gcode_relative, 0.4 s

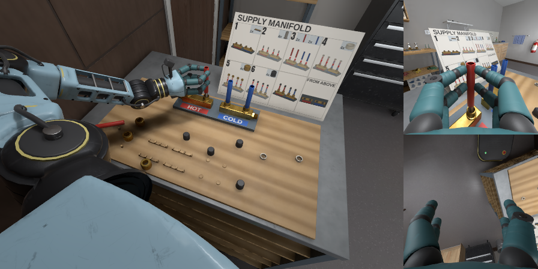R 447 -320 360, 0 0 -100, 0 100 0, 112, tips 19 -66 131, 19 66 131, -19 66 131, -19 -66 131. L 505 422 162, 93 -36 -1, -36 -93 0, 10, tips 19 13 130, 19 -13 130, -19 -13 131, -19 13 131. Base. Head 44 53. Camera 106 52 562, 44 42 -80, 69 -72 0

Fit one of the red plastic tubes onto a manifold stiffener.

T2 G91 G1 X-0.4 Y0.4 Z-11.9 A0.0 B0.0 C0.0 S0.0
